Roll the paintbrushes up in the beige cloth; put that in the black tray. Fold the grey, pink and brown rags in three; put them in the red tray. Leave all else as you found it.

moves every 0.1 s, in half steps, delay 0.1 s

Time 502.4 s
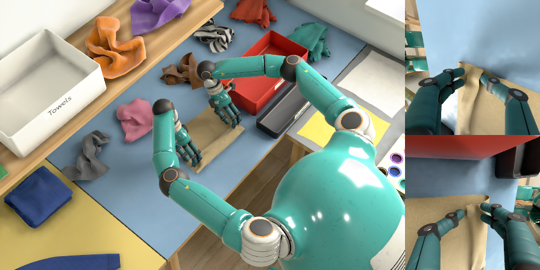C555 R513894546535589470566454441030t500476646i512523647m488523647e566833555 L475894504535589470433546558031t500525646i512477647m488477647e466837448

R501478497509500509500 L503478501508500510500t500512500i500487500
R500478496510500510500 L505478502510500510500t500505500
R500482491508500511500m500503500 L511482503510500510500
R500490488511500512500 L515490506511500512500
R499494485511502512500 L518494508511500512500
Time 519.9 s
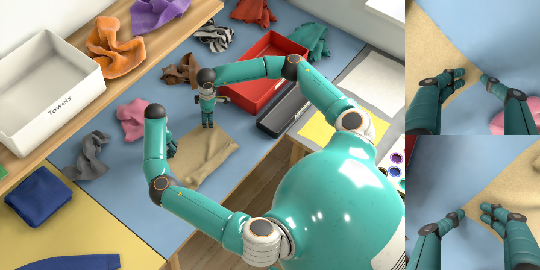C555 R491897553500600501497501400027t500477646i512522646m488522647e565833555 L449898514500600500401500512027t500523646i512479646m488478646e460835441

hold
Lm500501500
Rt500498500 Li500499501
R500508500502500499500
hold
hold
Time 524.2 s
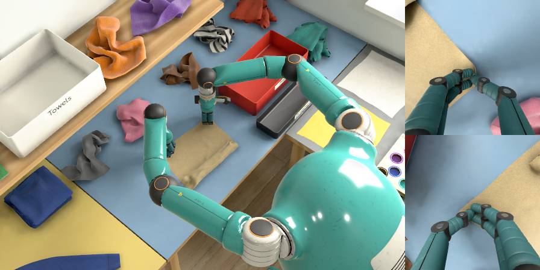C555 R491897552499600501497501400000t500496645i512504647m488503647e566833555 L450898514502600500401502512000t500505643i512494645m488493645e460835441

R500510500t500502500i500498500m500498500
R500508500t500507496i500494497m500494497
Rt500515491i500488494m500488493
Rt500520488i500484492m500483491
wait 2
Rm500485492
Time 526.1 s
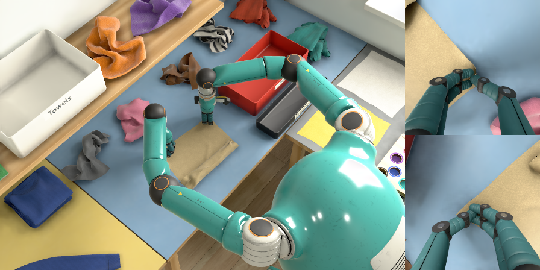C555 R491898552500600500497500400000t500496643i512505645m488504645e565833555 L449898514502600500401502512000t500505643i512494645m488493645e460835441

R500496500t500479503i500520502
R498494501t500486501m500512501
R497494499500498500500t500493501i500507501
R496496502499496498500t500498500i500502500
R495498503497494499500
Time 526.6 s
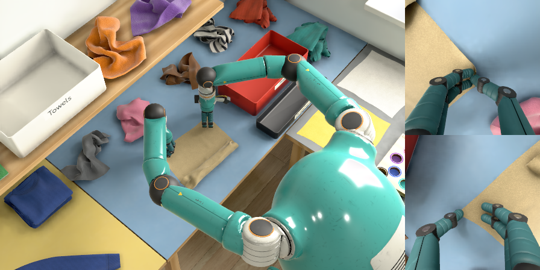C555 R491896552500600500498500400032t500475646i512524647m488524646e565832555 L449898514502600500401502512000t500505643i512494645m488493645e460835441

R495500503497492499500
R497502504
R497502504500496500500
R497504504
R498506501500498500500
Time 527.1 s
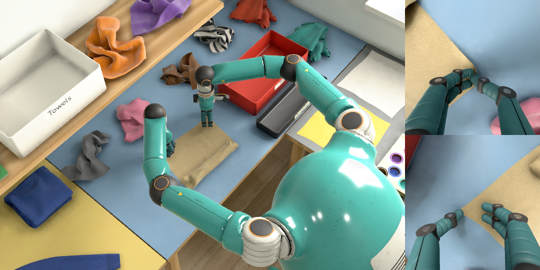C555 R490896553500600499503499400032t500475645i512524647m488524647e564833554 L449898514502600500401502512000t500505643i512494645m488493645e460835441

R498506501
R498504501
hold
R500502500
hold
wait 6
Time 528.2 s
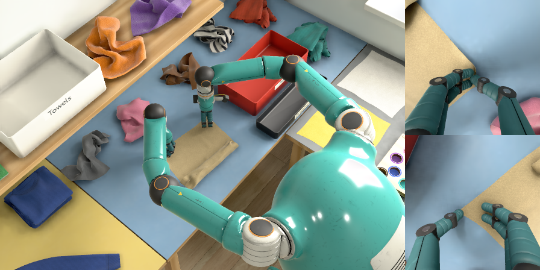C555 R490897553500600499503499400032t500475645i512524647m488524647e564833554 L449898514502600500401502512000t500505643i512494645m488493645e460835441

hold
R499500498
R500500496
hold
R499502498
R499502498
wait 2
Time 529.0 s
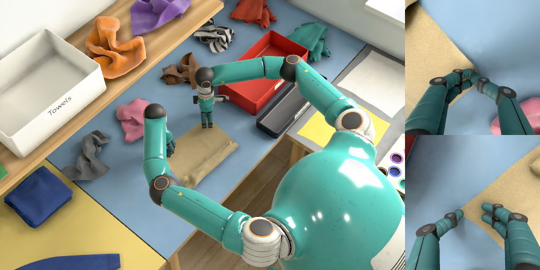C555 R490897552500600499503499400032t500475645i512524647m488524647e564833554 L449898514502600500401502512000t500505643i512494645m488493645e460835441

hold
R500504500
R500508500
R500510500
R500512500
R500512500497500499500
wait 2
Rt500501500i500498500m500498500
R499510498t500507498i500494498m500494498
Rt500514496i500488497m500488497
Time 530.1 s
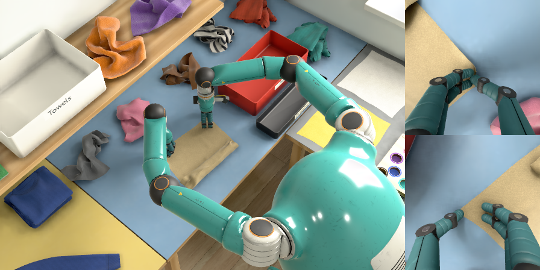C555 R490897552500600499503499400031t500476645i512524646m488523646e564833554 L449898514502600500401502512000t500505643i512494645m488493645e460835441

Rt500520493i500484495m500485495 Lt500485492
R500508500497500499500t500516494i500486496m500487496
R501506502497500499500t500510496i500489497m500490497
R500506500t500505499i500493499m500494499
R498506501t500501501i500497500m500496500
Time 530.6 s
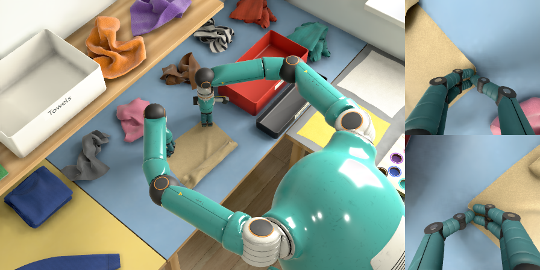C555 R490899552500600498503498400000t500496638i512507642m488507642e564834554 L449898514502600500401502512000t500505643i512494645m488493645e460835441

R499508503t500498503i500500502m500499502
Rt500496504i500503503m500502503
R501510502t500495504i500504503m500503503
Rt500495504m500503503
Rt500495503m500504502
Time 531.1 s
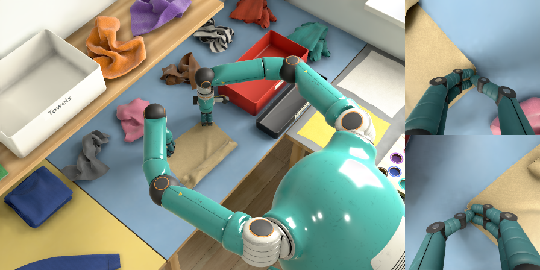C555 R490898552500600498503498400000t500495641i512507643m488507644e564834554 L449898514502600500401502512000t500505643i512494645m488493645e460835441

R501512502t500494503i500504502m500504502
Rt500494503i500504502
Ri500504503m500504503
Rt500493504i500504503
R500512500
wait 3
R500512500t500494503i500505502m500505502
R500510500497500499500
hold
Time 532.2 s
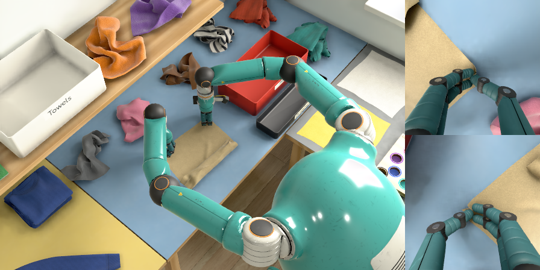C555 R490898552500600498503498400000t500493643i512508645m488508645e564834554 L449898514502600500401502512000t500505643i512494645m488493645e460835441

R503510501497500499500t500497502i500501501m500501501
Rt500501500i500498500m500498500
Rt500506498i500494498m500494498
R500510500496500497500t500513494i500489495m500488495
R500510500t500514492i500488494m500487494
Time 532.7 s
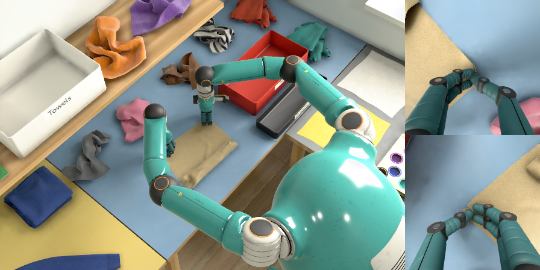C555 R490898552500600495503495400000t500498641i512504644m488505644e564834554 L449898514502600500401502512000t500505643i512494645m488493645e460835441

Rt500511494i500490496
R501508502m500490496
hold
R502510504i500491496
Rt500509495
hold
Ri500491496
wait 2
R502508504 L499506498
R502504504 L499502498
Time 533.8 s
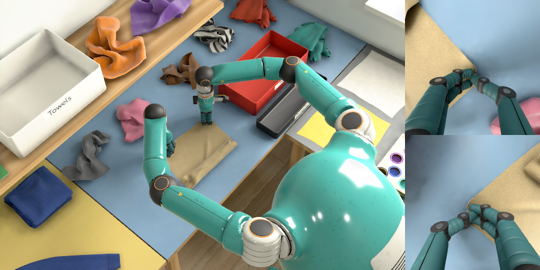C555 R490898552500600494504494400000t500500640i512502643m488502643e564834554 L450898514502600500401502512000t500505643i512494645m488493645e460835441

R502500504 L499498498
R502494504 L500492500
R503490501t500509495i500491496m500490495 L500486500
R502486499 L502486499
R501486497m500491496 L502488499
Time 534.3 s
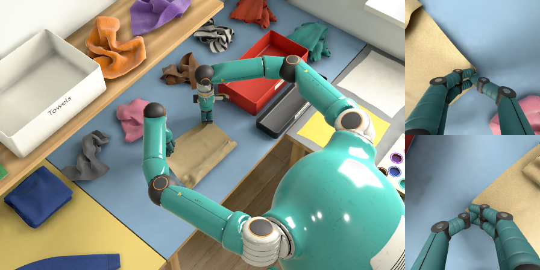C555 R491896552501600495503495400000t500502640i512501643m488501643e564833554 L449896514502600500401502512000t500505643i512494645m488493645e459834440

R499486498 L502488499
R500488500 L502486499
R502490499t500509496 L502490499
Rt500509495i500491496
Rm500490495
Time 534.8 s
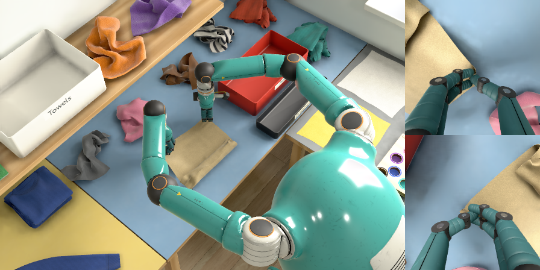C555 R491893552501600495503495400000t500502640i512501644m488501644e565832555 L450893514502600500401502512000t500505643i512494645m488493645e459832440

R500500500t500510494 L500500500
Rt500507497i500493497m500493497
Rt500502498i500498498m500497498
R499500498t500487503i500512502m500511502
R498500496503500501500t500474504i500525503m500525503
R497500495t500469505
R496500493t500475503i500521502m500521502
R496500493502500499500t500488501m500511500
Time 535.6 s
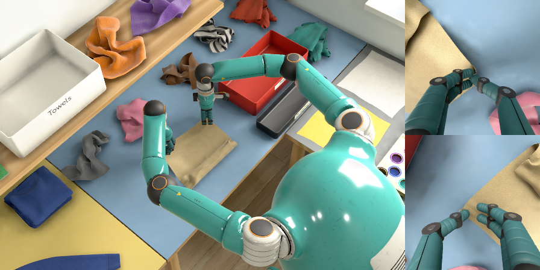C555 R490893551500600496503496400029t500476645i512523647m488522647e564831554 L450893514502600500401502512000t500505643i512494645m488493645e459832440

R497500495
R497500495503500501500
R496500493i500500499
R496500493503500501500t500501500m500499499
R497500495
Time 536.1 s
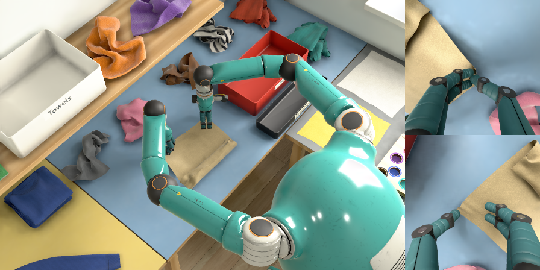C555 R489893549500600498503498400044t500469645i512530647m488530647e563831554 L450893514502600500401502512000t500505643i512494645m488493645e459832440

R498502496
R498504496502500499500
R499506498
R499506498
R500508500
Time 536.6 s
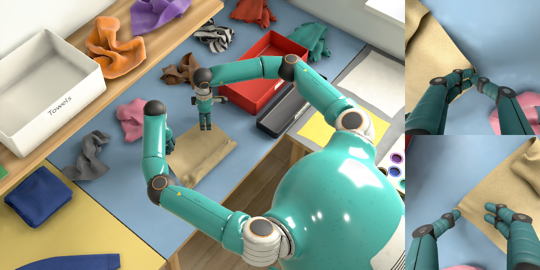C555 R489894548500600499503499400043t500470645i512530646m488529646e562832554 L450893514502600500401502512000t500505643i512494645m488493645e459832440

R500508500
R500506500
R500506500
hold
R500504500
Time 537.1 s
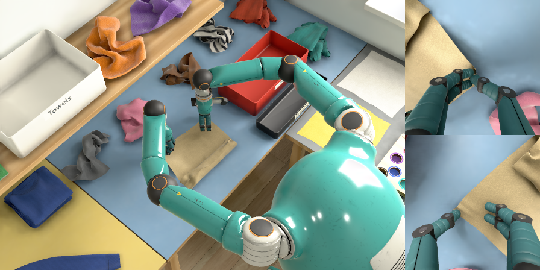C555 R489896548501600499503499400043t500470645i512530646m488529646e562832553 L450893514502600500401502512000t500505643i512494645m488493645e459832440

hold
hold
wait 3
R500502500
R500504500
R500506500
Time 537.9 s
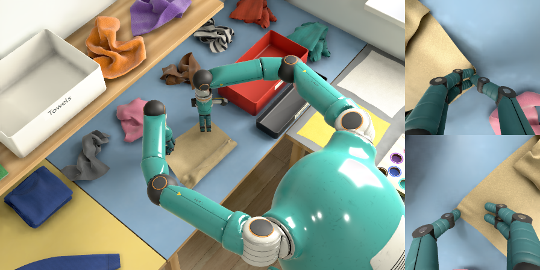C555 R489896548500600499503499400043t500470645i512530646m488529646e562833553 L450893514502600500401502512000t500505643i512494645m488493645e459832440

hold
hold
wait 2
R500502500
R500504500
R502506499
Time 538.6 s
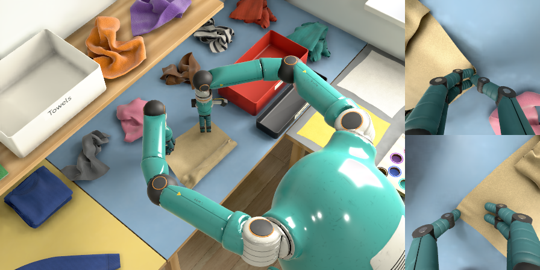C555 R489897548500600499503499400043t500470645i512530646m488529646e562833553 L450893514502600500401502512000t500505643i512494645m488493645e459832440

R502506499
R500506500
R500508500
hold
Rt500499501m500501501
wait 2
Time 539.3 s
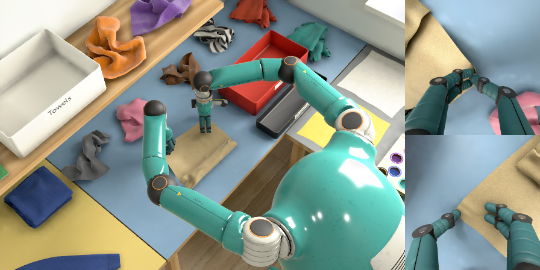C555 R489897548500600500503500400043t500470645i512530646m488530647e562833553 L450893514502600500401502512000t500505643i512494645m488493645e459832440

hold
Rt500502500i500499500m500498500
R502506499t500506499i500496499m500495499
Rt500510498i500493499m500492498
Ri500493499
Rt500508498i500493499m500494499
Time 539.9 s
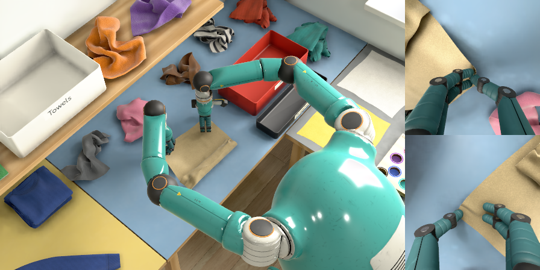C555 R489898548500600500503500400029t500478644i512524645m488523645e563833553 L450893514502600500401502512000t500505643i512494645m488493645e459832440

Rt500504500i500496500
R500504500t500501501m500498501
R500506500i500500501m500500501
Rt500498502
Rt500498501
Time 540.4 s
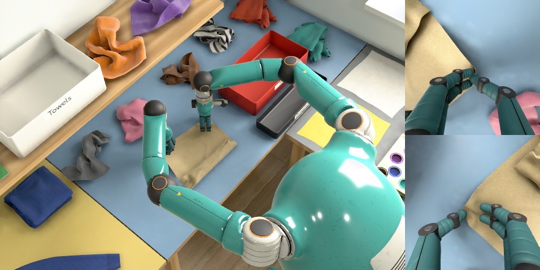C555 R489898548500600499503499400022t500481644i512521646m488520646e562833553 L450893514502600500401502512000t500505643i512494645m488493645e459832440

hold
R500506500t500496501i500502500m500502500
Rt500494502i500503501m500504501
Rt500493502i500504501m500505501
Rt500492502i500504501m500505501
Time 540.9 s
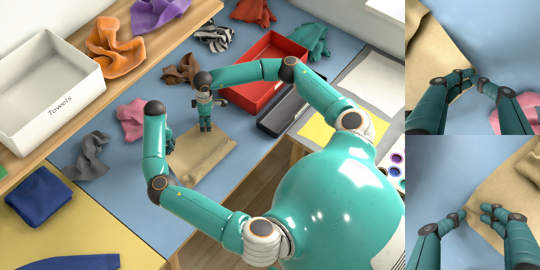C555 R489897548500600499503499400026t500479644i512523646m488522646e562833553 L450893514502600500401502512000t500505643i512494645m488493645e459832440

Rt500492502i500504501m500504501
Rt500492502m500503501
R501506502500500500500m500503501
Rt500498501i500499500m500499500
Ri500499500
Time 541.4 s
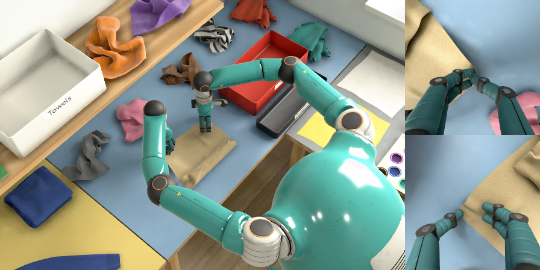C555 R489897548500600500503500400034t500475645i512525647m488525647e563833553 L450893514502600500401502512000t500505643i512494645m488493645e459832440

Rt500504499i500496499m500496499
Rt500507498i500494498m500494498
R503506501t500510497i500492498m500492498
Rt500510497i500492498m500492498
R502504499
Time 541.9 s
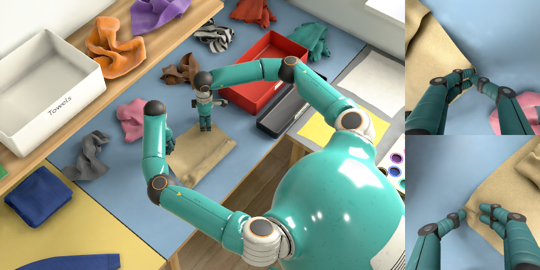C555 R489898548500600499503499400017t500484643i512518645m488517645e563834553 L450893514502600500401502512000t500505643i512494645m488493645e459832440

R500504500t500502500i500497500m500498500
Rt500499502i500500501m500500501
Rt500497502i500501501m500501501
Rt500497502
Ri500501501m500501501
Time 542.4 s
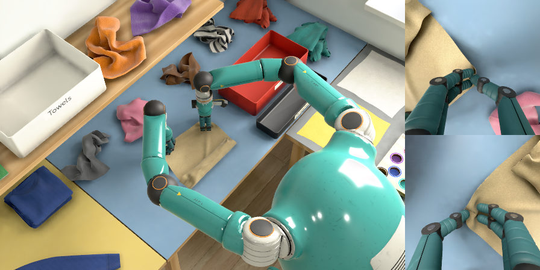C555 R489898548500600499503499400012t500486643i512516645m488516645e563834553 L450893514502600500401502512000t500505643i512494645m488493645e459832440

Rt500496502i500502501m500502501
hold
Rt500499501i500500501m500500501
Rt500502500i500497500m500497500
R501506502t500507497i500493498m500493498
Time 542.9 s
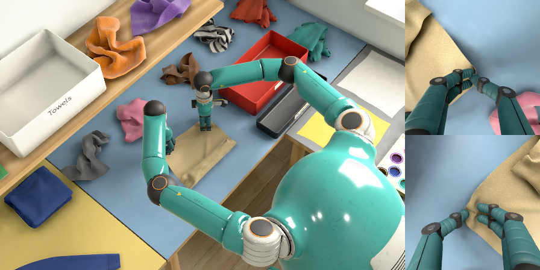C555 R489898548500600499503499400013t500486644i512516646m488516646e563834553 L450893514502600500401502512000t500505643i512494645m488493645e459832440

Rt500513495i500488496m500489496
R501506502497500499500t500515493i500487495m500487495
Ri500490497
Rt500508497i500492498m500491498
R500504500m500491497
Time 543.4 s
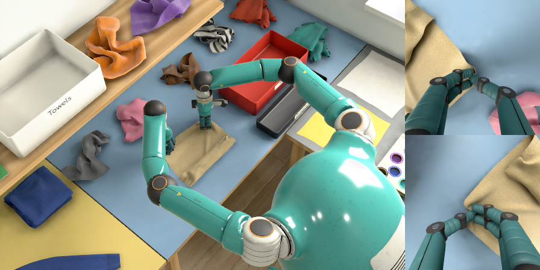C555 R489898548500600498503498400000t500496640i512507643m488508643e563834553 L450893514502600500401502512000t500505643i512494645m488493645e459832440

Rt500509496i500492497
Rt500510495i500491496m500490496
R501506502
hold
hold
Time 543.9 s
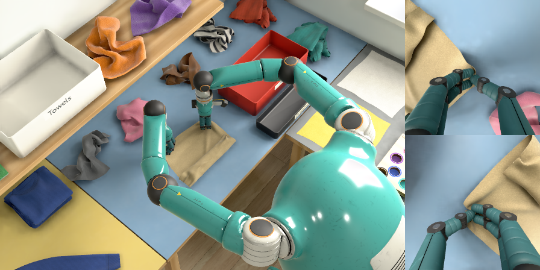C555 R489898548500600498503498400000t500496641i512506643m488508644e563834553 L450893514502600500401502512000t500505643i512494645m488493645e459832440

hold
hold
hold
hold
hold
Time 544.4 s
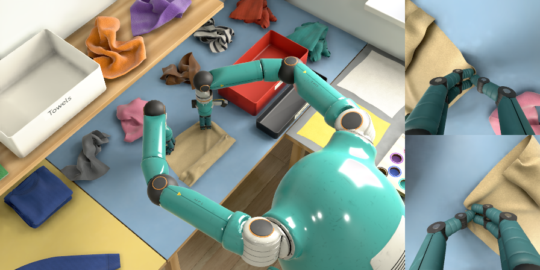C555 R489898548500600498503498400000t500496641i512506643m488508644e563834553 L450893514502600500401502512000t500505643i512494645m488493645e459832440

hold
hold
R501502502
R501498502
R500494500t500510495m500489496
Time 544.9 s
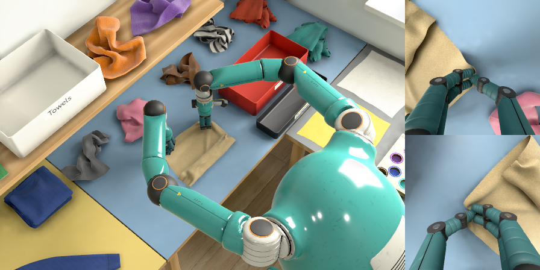C555 R489898548500600498503498400000t500496641i512506643m488508644e563834553 L450893514502600500401502512000t500505643i512494645m488493645e459832440

R500488500 L500498500
R500484500t500511495 L500496500
R500482500i500491496 L500496500
R499484498498500501500m500489495 L501494497
R501486497t500512494i500490496m500488495 L503492496
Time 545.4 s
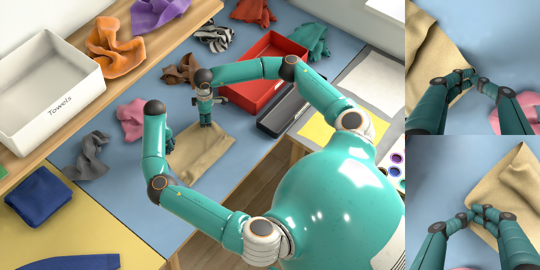C555 R489894548500600498503498400000t500496642i512506644m488507645e563832554 L450892514502600500401502512000t500505643i512494645m488493645e459832440

R501486497 L504490495
R503484496 L504490495
R503484496i500489495m500487494 L504488495
R503486496 L504488495
R503486496t500513493 L504488495
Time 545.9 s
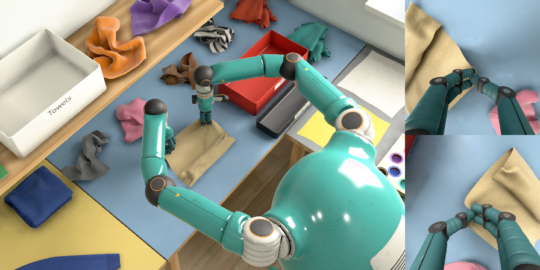C555 R490890547500600497503497400000t500496642i512505644m488507645e564830554 L451889512502600500401502512000t500505643i512494645m488493645e457831438

R503486496 L503488494
R501488497 L503490496
R501492497 L501494497
L502498499
hold
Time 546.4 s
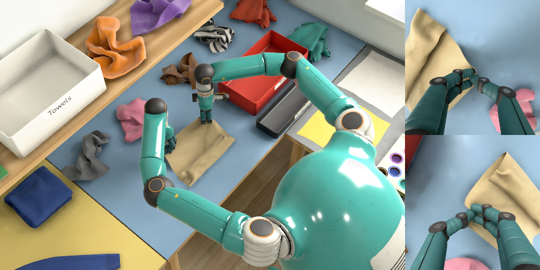C555 R490887546500600497503497400000t500496642i512505644m488507645e564829555 L452887511502600500401502512000t500505643i512494645m488493645e457830437

hold
hold
L500500500
hold
hold
hold
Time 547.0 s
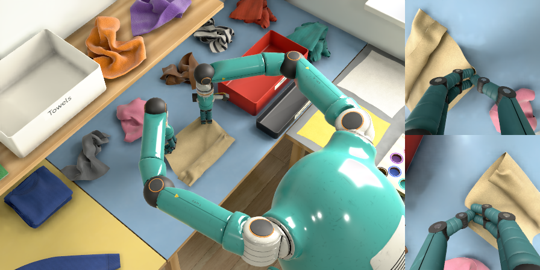C555 R490887546500600497503497400000t500496642i512505644m488507645e564829555 L452887511502600500401502512000t500505643i512494645m488493645e457830437

R503496496502498499500 L503496496501502502500
R503494494503494501500 L505492493
R507490492504492503500 L508486489502504504500
R509486491504492503500 L511482487504506503500
R509484491505492504500 L513480486504506503500
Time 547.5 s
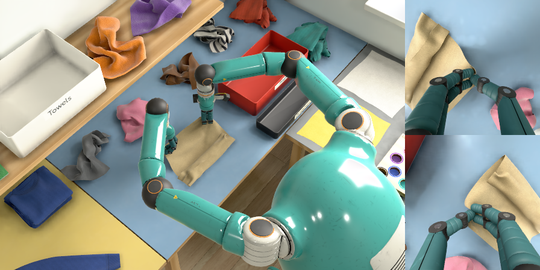C555 R491886545499600499508499400000t500496642i512505644m488507645e565828555 L453885510500600501401500515000t500505643i512494645m488493645e455828434

R508484489503492505500 L512482484502506504500
R509484488502490504500 L512482484502506504500
R509484488504490503500 L510480485502506504500
R509486488504490503500 L513482486503506505500
R509488488505492504500 L513482486505506504500
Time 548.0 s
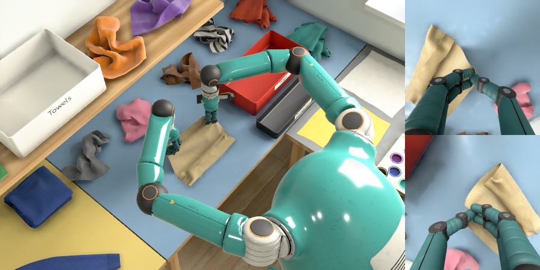C555 R493882542495600503516504401000t500496642i512505644m488507645e568826557 L456880506496600504402496520000t500505643i512494645m488493645e452826429

R511490487505492504500 L514484483505506504500
R511490487505492504500 L515488482503506505500
R513492486506492503500 L517490481503506505500
R515492485507492505500 L517490481503506505500
R515494485506492506500 L517490481504506507500
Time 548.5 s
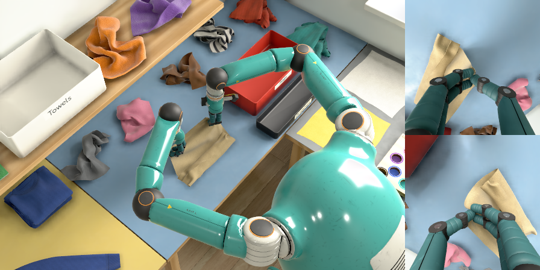C555 R496879538491599508524509403000t500496642i512505644m488507645e572824559 L460876501492599508404490525000t500505643i512494645m488493645e450824423

R513494486505492504500 L517490481504506507500
R515494485506492503500 L517490481504506507500
R515494485507492505500 L517492481504508507500
R515494485506492506500 L517492481506508506500
R513494486505492504500 L517490481506506506500
